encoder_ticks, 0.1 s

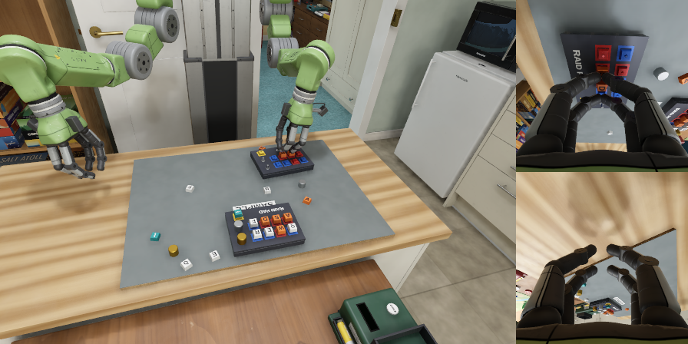R joints 30 1 55 57 135 148 -57, 506 -371 96, 11 22 -97, -89 46 0, 13, tips 18 -15 147, 18 14 146, -18 15 147, -18 -15 147. L joints -1 -32 71 71 141 137 -39, 437 140 65, 5 -20 -98, 99 14 2, 0, tips 18 7 147, 18 -9 146, -18 -6 145, -18 4 145. Torso joints 742. Base. Camera 1118 -107 546, -76 18 -63, 20 98 4
2384,2062,2671,2693,3582,3735,1401,13,18,-15,147,18,14,146,-18,15,147,-18,-15,147,2040,1689,2855,2856,3650,3602,1606,0,18,7,147,18,-9,146,-18,-6,145,-18,4,145,742,0,0,2048

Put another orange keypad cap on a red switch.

2383,2063,2675,2690,3579,3738,1399,14,18,-15,147,18,15,147,-18,15,146,-18,-16,147,2045,1699,2851,2838,3654,3611,1600,0,18,-17,134,18,23,127,-18,22,128,-18,-23,127,740,0,0,2048
